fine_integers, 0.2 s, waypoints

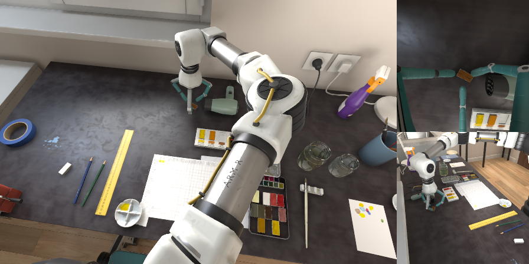R 703 -162 -1, 0 0 -100, -43 -90 0, 40, tips 0 -26 168, 23 13 168, -23 13 168. Base. Camera 172 -259 675, 52 7 -85, 13 -99 1
70287,-16163,-137,-30649,6849,-20,3988,0,-2588,16789,2312,1348,16776,-2280,1325,16771,0,0,0

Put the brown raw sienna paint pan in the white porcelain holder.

70295,-16204,-878,-30671,6712,1,3970,0,-2592,16784,2317,1359,16766,-2292,1275,16760,15,-16,-2
